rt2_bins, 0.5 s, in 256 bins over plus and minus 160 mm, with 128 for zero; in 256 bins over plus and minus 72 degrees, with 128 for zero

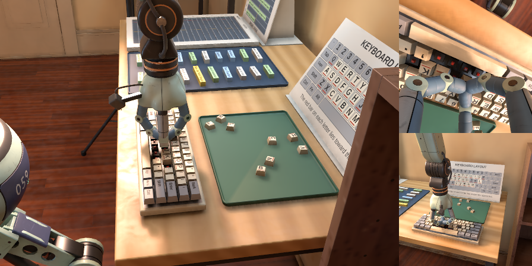R 322 18 31, 0 0 -100, 1 100 0, 0, tips 0 -7 131, 6 5 131, -6 3 131. Base. Camera 325 -637 480, 8 83 -55, 100 -9 1

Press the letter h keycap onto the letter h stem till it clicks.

0 128 128 139 128 128 128 255 128 128 128 127 128 128 128 128 128 128 128 128
